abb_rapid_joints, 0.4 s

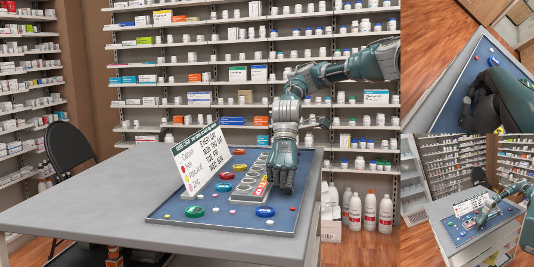R joints 66 63 -89 127 71 -44 -4, 393 -85 -1, 0 -1 -100, 37 93 -1, 5, tips 17 33 106, 18 61 107, 7 44 73, -10 40 65, -21 39 59. Torso joints 705. Base. Camera 701 883 379, -9 -97 -21, -99 10 -5
MoveAbsJ [66.1,63.3,-88.7,126.7,71.2,-44.1,-4.1], vmax, fine, tool0;
g_MoveTo 4.6;
Set_thumb [17.2,32.7,105.9];
Set_index [18.2,60.5,106.9];
Set_middle [6.7,44.0,73.1];
Set_ring [-10.1,40.3,65.5];
Set_little [-21.2,39.2,58.8];
Set_torso [704.6];
Set_base [0.0,0.0,0.0];

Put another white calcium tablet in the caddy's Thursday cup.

MoveAbsJ [68.9,68.1,-86.5,124.5,82.4,-45.5,-14.2], vmax, fine, tool0;
g_MoveTo 0.2;
Set_thumb [17.8,36.1,104.6];
Set_index [19.0,57.7,105.7];
Set_middle [6.7,44.1,68.4];
Set_ring [-10.1,40.3,60.9];
Set_little [-20.3,40.2,55.5];
